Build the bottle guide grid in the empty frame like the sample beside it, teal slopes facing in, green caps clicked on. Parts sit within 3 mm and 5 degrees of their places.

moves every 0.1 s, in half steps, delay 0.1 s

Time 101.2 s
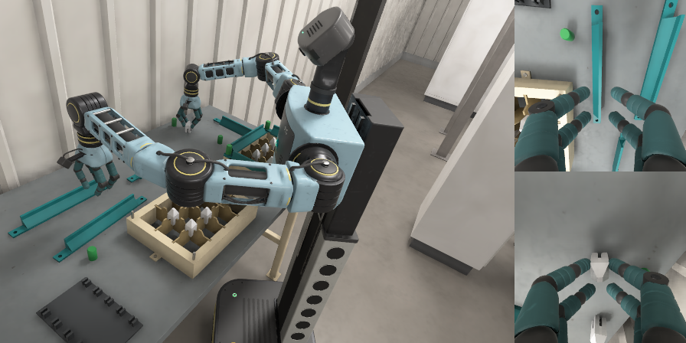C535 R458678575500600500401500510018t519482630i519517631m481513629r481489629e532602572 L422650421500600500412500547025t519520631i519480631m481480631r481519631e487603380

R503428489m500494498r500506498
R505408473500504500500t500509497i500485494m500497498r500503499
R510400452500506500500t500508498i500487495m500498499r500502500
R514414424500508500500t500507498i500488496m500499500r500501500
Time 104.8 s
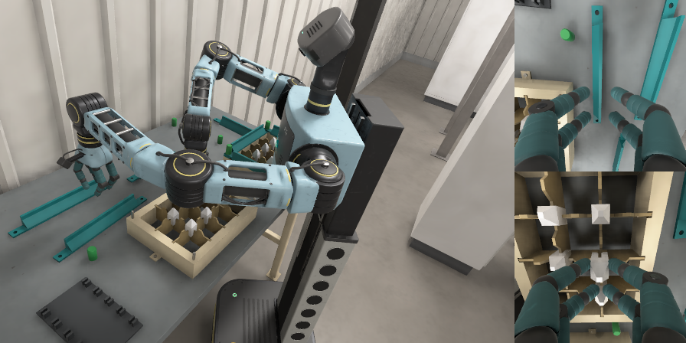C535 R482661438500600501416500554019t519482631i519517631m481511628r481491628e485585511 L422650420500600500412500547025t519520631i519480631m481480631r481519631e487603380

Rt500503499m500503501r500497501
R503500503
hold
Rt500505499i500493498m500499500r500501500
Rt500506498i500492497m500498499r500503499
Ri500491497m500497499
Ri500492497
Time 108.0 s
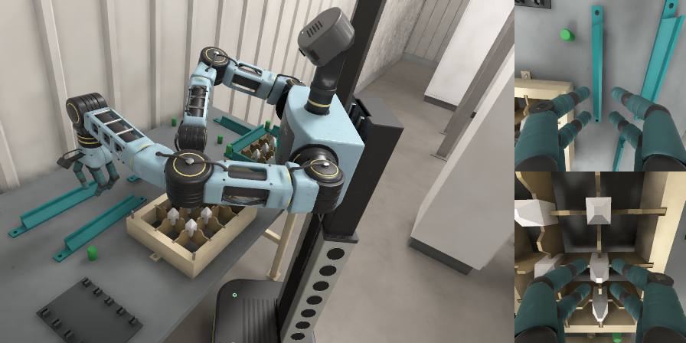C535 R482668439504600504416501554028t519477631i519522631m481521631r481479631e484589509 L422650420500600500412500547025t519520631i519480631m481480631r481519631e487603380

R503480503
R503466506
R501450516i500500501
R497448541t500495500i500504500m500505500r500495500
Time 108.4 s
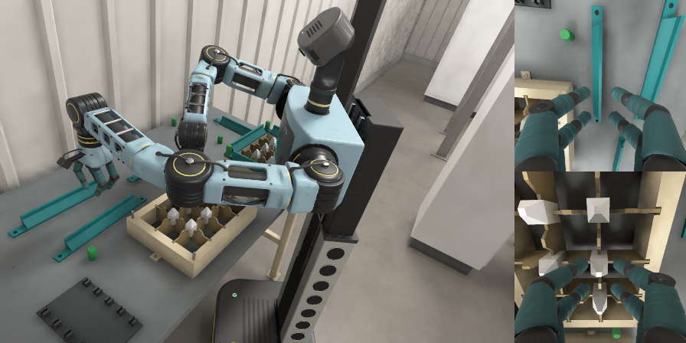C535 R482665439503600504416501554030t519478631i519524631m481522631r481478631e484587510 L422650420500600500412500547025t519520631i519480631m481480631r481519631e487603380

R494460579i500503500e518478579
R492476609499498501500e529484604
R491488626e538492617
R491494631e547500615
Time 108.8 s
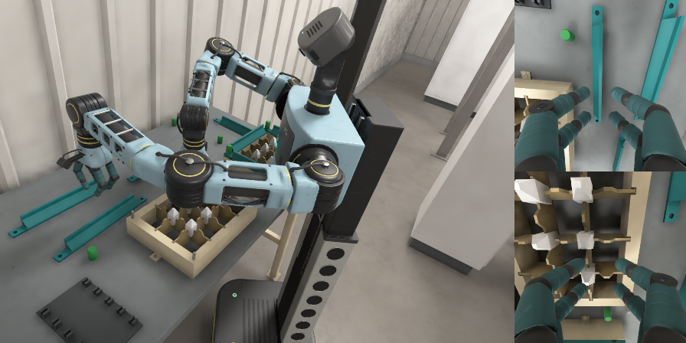C535 R480658450503600503416501554037t519473631i519526631m481526631r481474631e487583522 L422650420500600500412500547025t519520631i519480631m481480631r481519631e487603380

R491496631
R492498630503498500500
R491498628
R491500628503498500500
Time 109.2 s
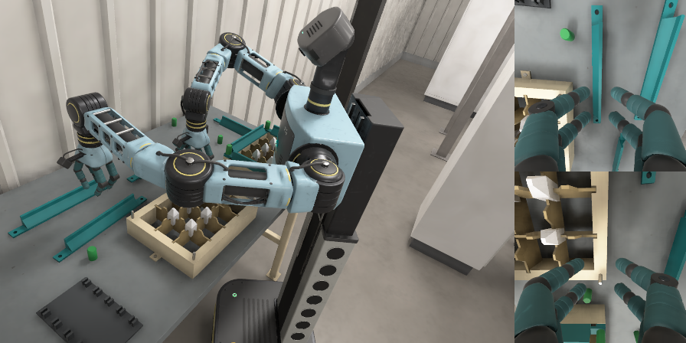C535 R478657473502600502415501553038t519473631i519527631m481527631r481473631e496584543 L422650420500600500412500547025t519520631i519480631m481480631r481519631e487603380

R490500630
R490500630500498500500e590528580
R490500630e592532570
R491500628e591530557
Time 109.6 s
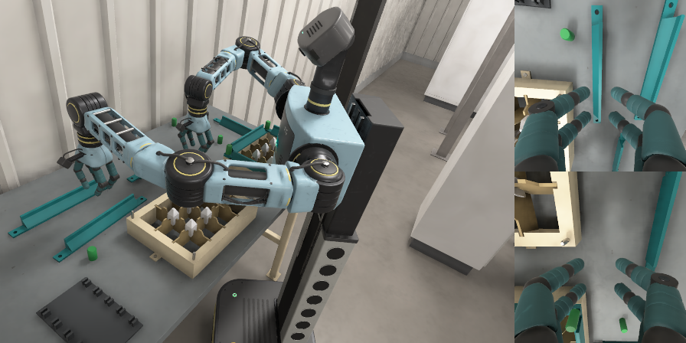C535 R476657495502600502415501552038t519473631i519527631m481527631r481473631e511589560 L422650421500600500412500547025t519520631i519480631m481480631r481519631e487603380

R492500630503498500500
R491500628
R491500628503498500500
R491500628503498500500
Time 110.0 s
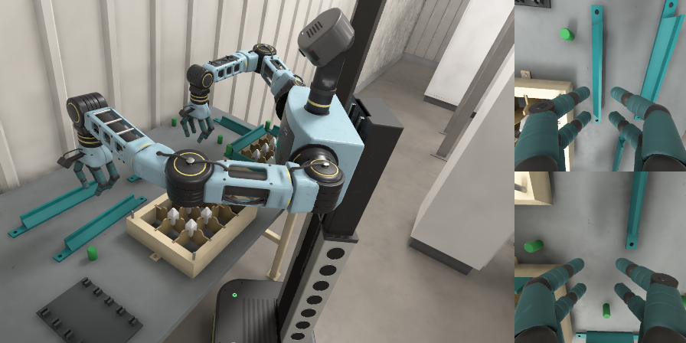C535 R473657518502600501414501551038t519473631i519527631m481527631r481473631e528595570 L422650421500600500412500547025t519520631i519480631m481480631r481519631e487603381

R491500628
R490498630501498501500
R490498630
R491500628
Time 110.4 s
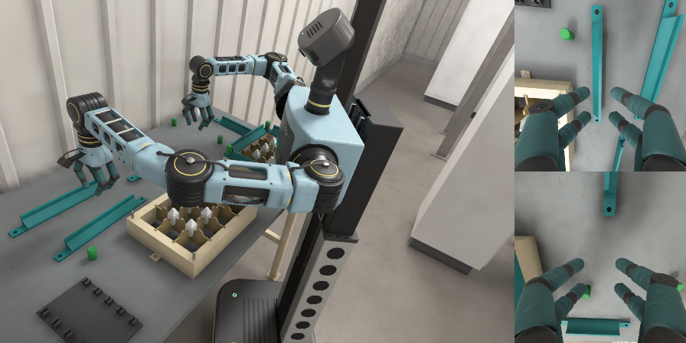C535 R471657540501600500414501550038t519473631i519527631m481527631r481473631e539602574 L422650421500600500412500547025t519520631i519480631m481480631r481519631e487603381

R491500628503498500500
R491500628
R490498630
R491500628501498501500
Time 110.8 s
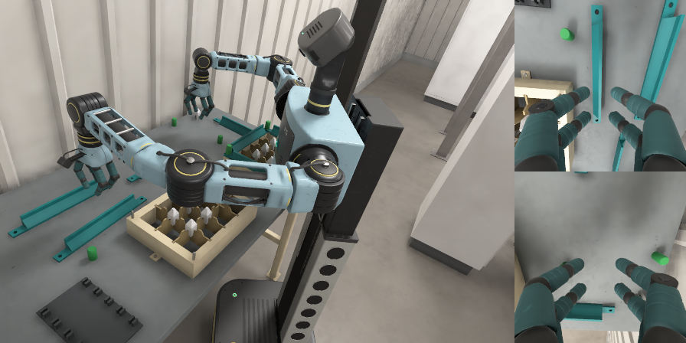C535 R469657563501600500413501549038t519473631i519527631m481527631r481473631e544604574 L422650421500600500412500547025t519520631i519480631m481480631r481519631e487603381

R491502628
R491504628503498503500
R491508628
R493514621504498502500e451480491
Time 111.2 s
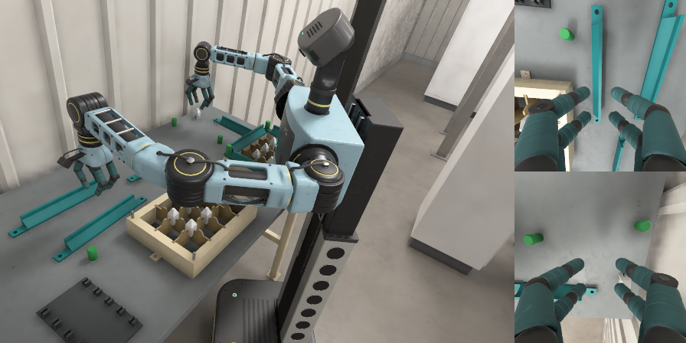C535 R466657585501600499413501548038t519473631i519527631m481527631r481473631e542603574 L422650421500600500412500547025t519520631i519480631m481480631r481519631e487603380

R493520607e444480487
R494524582504498502500e448482488
R497526555
R500520530
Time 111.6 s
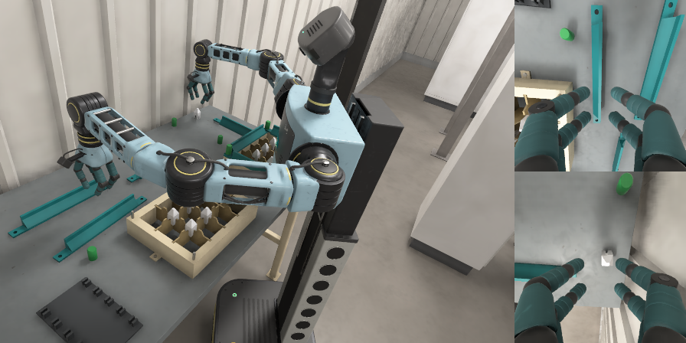C535 R465661604500600499412501548038t519473631i519527631m481527631r481473631e534600572 L422650421500600500412500547025t519520631i519480631m481480631r481519631e487603380

R501512513
hold
hold
hold
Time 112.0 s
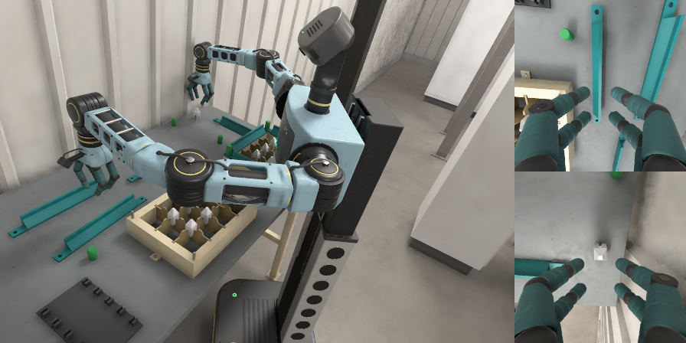C535 R464664609500600500412500547038t519473631i519527631m481527631r481473631e531599572 L422650421500600500412500547025t519520631i519480631m481480631r481519631e487603380

R503498497500500500500
hold
R503506497
R503522497
R503544497
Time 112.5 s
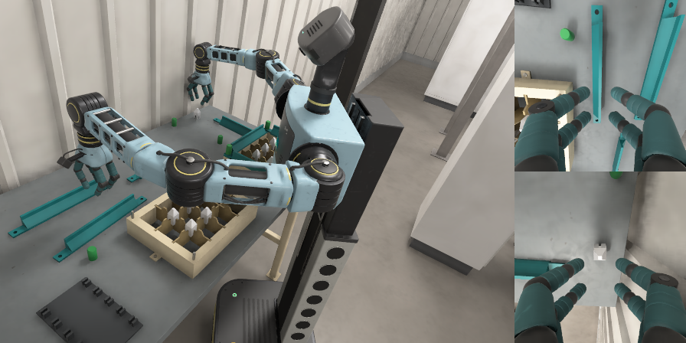C535 R464665609500600500412500547038t519473631i519527631m481527631r481473631e531599572 L422650421500600500412500547025t519520631i519480631m481480631r481519631e487603380

R503562497500498500500
R503566497t500511500i500490500m500490500r500510500
R503554497t500503499i500495499m500496499r500505499
R503534497t500503500i500496500m500497500r500503500
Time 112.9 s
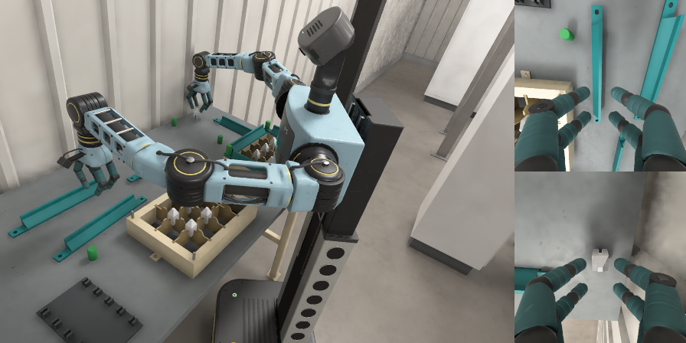C535 R464675609500600500412500547028t519478631i519523631m481523631r481477631e529601571 L422650421500600500412500547025t519520631i519480631m481480631r481519631e487603380

Rt500505500i500495500m500496500r500504500
Rt500504501m500497501
R503498497t500504500m500496500r500504500
Rt500502499i500497499
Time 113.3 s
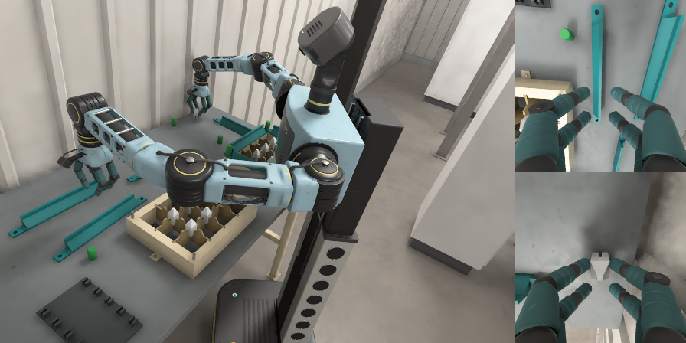C535 R464678609500600500412500547021t519481631i519519631m481519631r481481631e528602571 L422650421500600500412500547025t519520631i519480631m481480631r481519631e487603380

Rt500506497i500490496m500492497r500508497
Rt500510496i500484494m500486495r500514495
Rt500511496i500483493m500486494r500514494
R503496494t500512496i500482493m500490496r500510496
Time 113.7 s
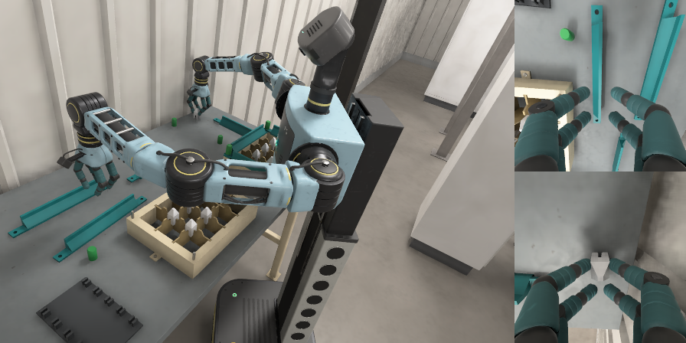C535 R464679609500600500412500547018t519483630i519517631m481509628r481491628e528602571 L422650421500600500412500547025t519520631i519480631m481480631r481519631e487603380

Rm500495498r500505498
Rt500510497i500484494m500497499r500503499
Ri500485495m500498500r500502500
Rt500508497i500486495m500499500r500501500
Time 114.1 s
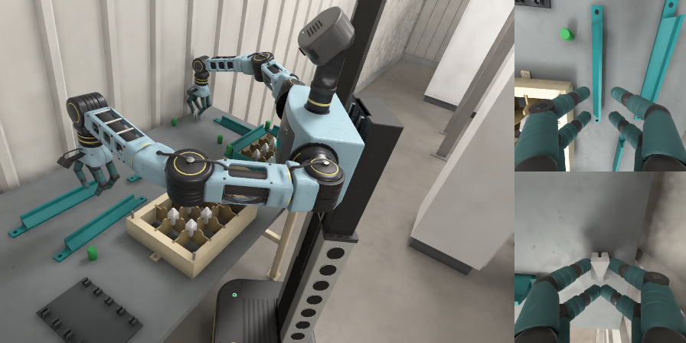C535 R464678608500600500412500547018t519483630i519517631m481507627r481494627e528602571 L422650421500600500412500547025t519520631i519480631m481480631r481519631e487603380

Rt500508498i500487496m500501500r500499500
R503494497t500506499i500490497m500503501r500497501
R503486497t500505499i500491497m500503501r500497501
R504472496m500503501r500497501
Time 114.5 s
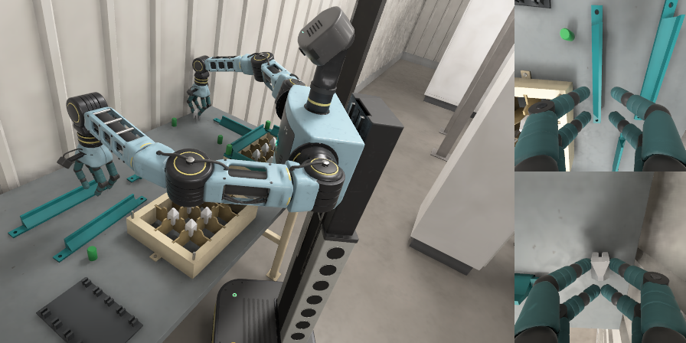C535 R464678608500600500411500547018t519483631i519518631m481509628r481492628e528602571 L422650421500600500412500547025t519520631i519480631m481480631r481519631e487603380

R503450492t500504499i500493498m500504502r500496502
R501430483500498500500i500494498
R497410465500492500500t500503499m500503501r500497501
R495404442500486500500m500503501r500497501
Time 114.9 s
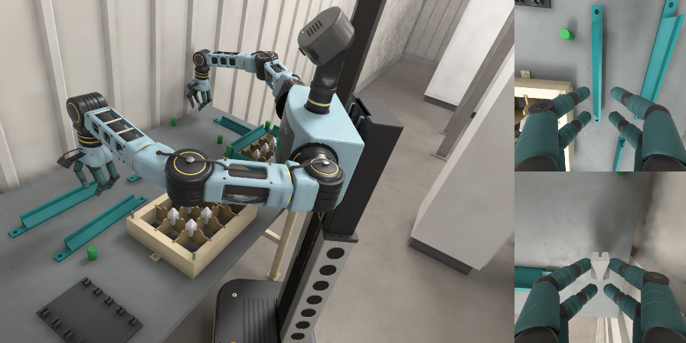C535 R464669607500600500411500546019t519483631i519518631m481512629r481488629e531601572 L422650421500600500412500547025t519520631i519480631m481480631r481519631e487603380

R493410416499480499500i500495498
R492426398499474499500m500501500r500499500
R493446384499472499500t500505499i500493498m500499500r500501500
R493462375500470500500i500491498m500497499r500503499
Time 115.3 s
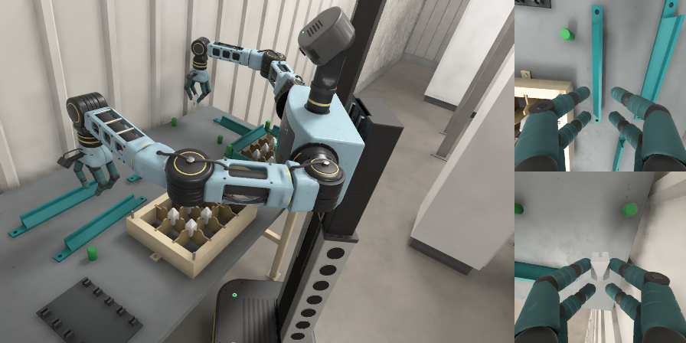C535 R462655593500600500406499535019t519482631i519518631m481514630r481486630e537600573 L422650421500600500412500547025t519520631i519480631m481480631r481519631e487603380

R498476371499468499500t500506498i500490497m500496498r500504498
R501486368499468499500t500505498i500491497m500498499r500502499
R505494367499468499500t500504498i500494498m500501500r500499500
R506496366499468499500t500503499m500503501r500497501
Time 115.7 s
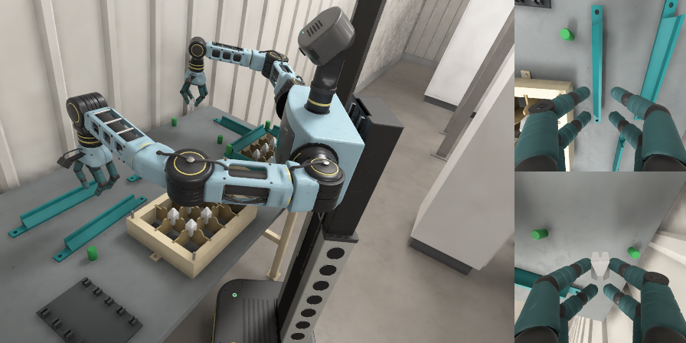C535 R462651571500600501401499516019t519483631i519518631m481511629r481489629e539600573 L422650421500600500412500547025t519520631i519480631m481480631r481519631e487603381

R509498366497466500500t500504499m500502501r500498501
R515500366497466500500t500506498i500490496m500498499r500502499
R518500366497466500500t500507497i500489496m500496498r500505498
R522500368499468499500t500508498m500495499e465482489
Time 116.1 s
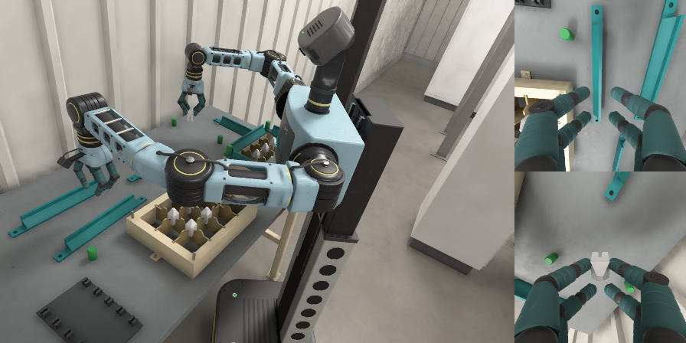C535 R463651548499600502400499497018t519483631i519517631m481512629r481488629e537600573 L422650421500600500412500547025t519520631i519480631m481480631r481519631e487603381

R525500368499468499500i500488496e458476487
R526500369499468499500t500508498m500497500r500502500
R529500369497466500500t500507498i500489497m500499500r500500501
R532500370497466500500t500505498i500491497m500503500r500497501
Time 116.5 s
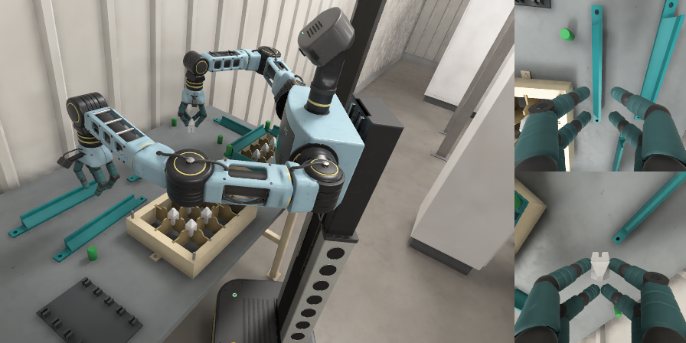C535 R467651526499600502403499478018t519483631i519517631m481508628r481492628e530596571 L422650421500600500412500547025t519520631i519480631m481480631r481519631e487603381

R536500371497466500500t500504499i500493498m500505502r500495502
R539502371499468499500t500503499i500495498m500506501r500495501e429468462
R542500371499468499500i500495499m500505502r500496502e425468455
R544500371499468499500t500503499r500497501e423466446
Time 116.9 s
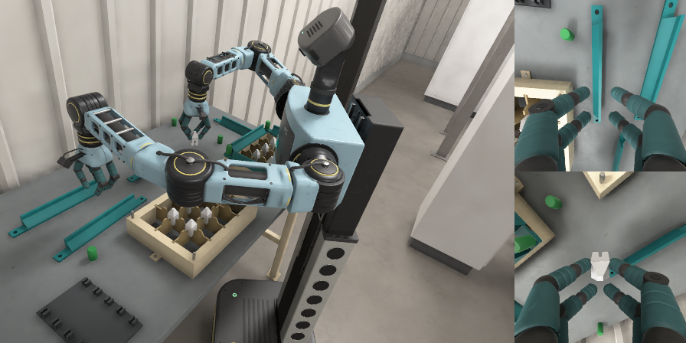C535 R473651504498600502409499459019t519483631i519518631m481513629r481488629e520592566 L422650421500600500412500547025t519520631i519480631m481480631r481519631e487603381

R549500373496466498500t500504499i500493498m500501500r500499500e424472439
R550502374496466498500m500499500r500501500e425470431
R553502377497468500500
R555504377499468499500
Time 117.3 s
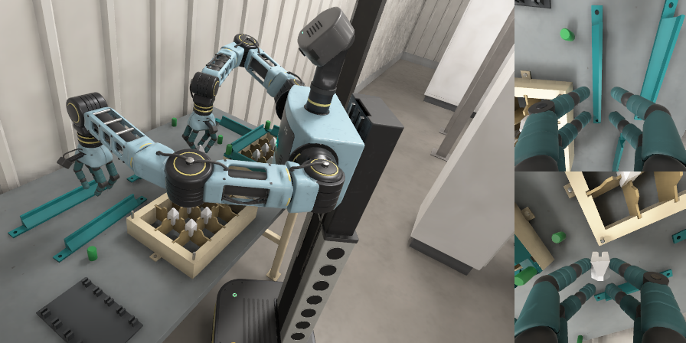C535 R480651482498600501419499442019t519483631i519518631m481514630r481486630e506586556 L422650421500600500412500547025t519520631i519480631m481480631r481519631e487603381

R558504378499468499500
R560508379499466499500t500503499i500494498m500501500r500499500
R562514382497466500500i500495498r500498500e443490389
R564520386496468498500m500502500e452496386
